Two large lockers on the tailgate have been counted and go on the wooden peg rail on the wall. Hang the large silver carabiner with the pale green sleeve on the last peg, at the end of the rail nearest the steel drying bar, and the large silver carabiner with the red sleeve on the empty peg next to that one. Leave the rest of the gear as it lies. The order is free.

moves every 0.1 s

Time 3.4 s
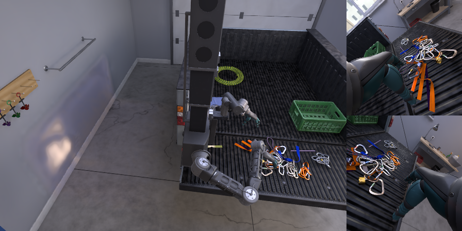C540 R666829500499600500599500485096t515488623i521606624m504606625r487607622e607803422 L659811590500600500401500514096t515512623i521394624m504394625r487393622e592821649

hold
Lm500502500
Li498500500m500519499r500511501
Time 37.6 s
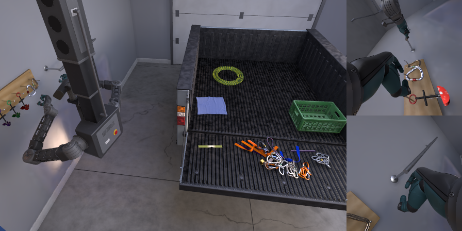C540 R225764707401514497494482598013t517527606i517567608m507543574r490540566e362779695 L220761617404504528474528407013t517473606i517433607m506457574r490460566e245805503

hold
hold
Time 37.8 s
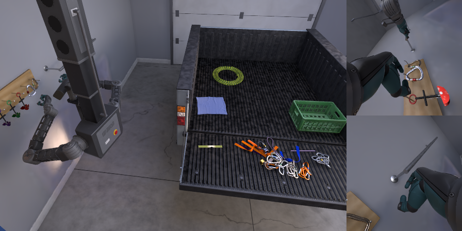C540 R225764707401514497494482598013t517527606i517567608m507543574r490540566e362779695 L220761617404504528474528407013t517473606i517433607m506457574r490460566e245805503

hold
hold
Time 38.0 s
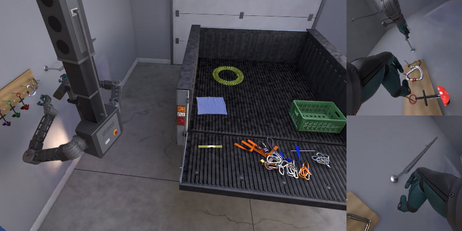C540 R225764707401514497494482598013t517527606i517567608m507543574r490540566e362779695 L220761617404504528474528407013t517473606i517433607m506457574r490460566e245805503

done
